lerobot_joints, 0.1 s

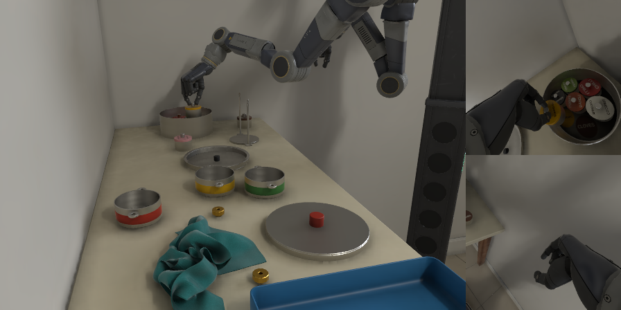R joints 42 5 -42 141 -14 -108 17, 354 -251 223, 4 -2 -100, 91 -42 4, 17, tips 15 25 124, 15 70 126, 6 43 74, -10 40 66, -21 39 59. L joints -12 50 -6 49 -31 -83 66, 664 165 126, 2 3 -100, -63 -77 -4, 3, tips 15 -33 124, 16 -58 125, 7 -44 64, -10 -42 57, -22 -41 52. Torso joints 710. Base. Camera -169 1228 404, 50 -80 -34, -85 -53 -3
{"right_j1.pos": 42.2, "right_j2.pos": 4.5, "right_j3.pos": -42.1, "right_j4.pos": 141.4, "right_j5.pos": -13.6, "right_j6.pos": -108.0, "right_j7.pos": 17.1, "right_grip.pos": 17, "right_thumb_x.pos": 14.9, "right_thumb_y.pos": 24.5, "right_thumb_z.pos": 124.3, "right_index_x.pos": 14.9, "right_index_y.pos": 69.5, "right_index_z.pos": 125.7, "right_middle_x.pos": 5.8, "right_middle_y.pos": 42.9, "right_middle_z.pos": 74.1, "right_ring_x.pos": -9.5, "right_ring_y.pos": 40.1, "right_ring_z.pos": 65.8, "right_little_x.pos": -21.2, "right_little_y.pos": 38.6, "right_little_z.pos": 59.2, "left_j1.pos": -12.2, "left_j2.pos": 50.2, "left_j3.pos": -5.8, "left_j4.pos": 49.1, "left_j5.pos": -31.5, "left_j6.pos": -83.3, "left_j7.pos": 66.4, "left_grip.pos": 3, "left_thumb_x.pos": 15.2, "left_thumb_y.pos": -33.5, "left_thumb_z.pos": 123.9, "left_index_x.pos": 15.8, "left_index_y.pos": -58.1, "left_index_z.pos": 125.3, "left_middle_x.pos": 6.7, "left_middle_y.pos": -44.4, "left_middle_z.pos": 64.2, "left_ring_x.pos": -9.7, "left_ring_y.pos": -42.5, "left_ring_z.pos": 57.1, "left_little_x.pos": -21.9, "left_little_y.pos": -41.3, "left_little_z.pos": 52.0, "t1.pos": 709.9, "forward.pos": 0.0, "left.pos": 0.0, "turn_left.pos": 0.0}

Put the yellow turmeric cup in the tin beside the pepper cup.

{"right_j1.pos": 42.3, "right_j2.pos": 4.5, "right_j3.pos": -42.1, "right_j4.pos": 141.4, "right_j5.pos": -13.6, "right_j6.pos": -108.0, "right_j7.pos": 17.1, "right_grip.pos": 17, "right_thumb_x.pos": 15.0, "right_thumb_y.pos": 24.6, "right_thumb_z.pos": 124.3, "right_index_x.pos": 14.7, "right_index_y.pos": 69.2, "right_index_z.pos": 125.6, "right_middle_x.pos": 5.7, "right_middle_y.pos": 43.0, "right_middle_z.pos": 74.3, "right_ring_x.pos": -9.6, "right_ring_y.pos": 40.1, "right_ring_z.pos": 65.3, "right_little_x.pos": -21.1, "right_little_y.pos": 38.8, "right_little_z.pos": 58.7, "left_j1.pos": -12.3, "left_j2.pos": 48.7, "left_j3.pos": -6.1, "left_j4.pos": 44.9, "left_j5.pos": -32.0, "left_j6.pos": -78.6, "left_j7.pos": 69.7, "left_grip.pos": 0, "left_thumb_x.pos": 16.4, "left_thumb_y.pos": -40.3, "left_thumb_z.pos": 121.9, "left_index_x.pos": 16.7, "left_index_y.pos": -52.6, "left_index_z.pos": 123.1, "left_middle_x.pos": 6.7, "left_middle_y.pos": -44.4, "left_middle_z.pos": 64.0, "left_ring_x.pos": -9.9, "left_ring_y.pos": -41.8, "left_ring_z.pos": 57.5, "left_little_x.pos": -21.3, "left_little_y.pos": -40.4, "left_little_z.pos": 52.5, "t1.pos": 710.0, "forward.pos": 0.0, "left.pos": 0.1, "turn_left.pos": 0.0}
